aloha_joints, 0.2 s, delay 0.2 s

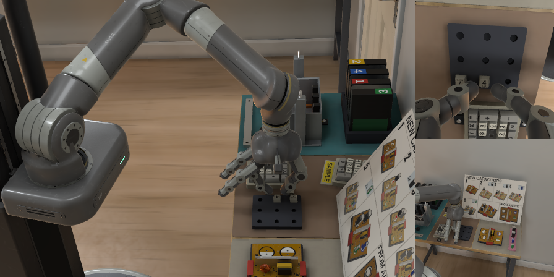R joints -76 68 -83 113 45 90 108, 524 163 54, 0 0 -100, -97 -22 0, 16, tips 0 -21 176, 30 125 157, 0 19 178, -30 124 157. Torso joints 688. Camera 812 -1008 1180, -28 73 -63, 95 30 -7
[-1.334, 1.178, -1.451, 1.976, 0.780, 1.572, 1.876, 0.11, 0.000, -0.021, 0.176, 0.030, 0.125, 0.157, 0.000, 0.019, 0.178, -0.030, 0.124, 0.157, 0.688]

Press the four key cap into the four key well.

[-1.333, 1.196, -1.439, 1.980, 0.807, 1.559, 1.877, 0.11, 0.000, -0.021, 0.175, 0.030, 0.125, 0.157, 0.000, 0.019, 0.178, -0.030, 0.125, 0.156, 0.688]
